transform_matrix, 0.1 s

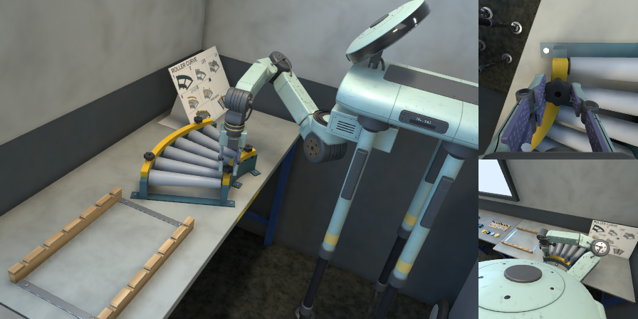R 493 187 904, 0 0 -100, 90 44 0, 33. Base. Camera 73 1288 1668, 28 -80 -53, -90 -41 14
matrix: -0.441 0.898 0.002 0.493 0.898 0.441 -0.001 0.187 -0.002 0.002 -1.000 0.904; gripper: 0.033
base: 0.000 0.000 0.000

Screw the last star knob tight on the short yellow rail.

matrix: -0.441 0.898 0.002 0.493 0.898 0.441 -0.001 0.187 -0.002 0.001 -1.000 0.904; gripper: 0.044
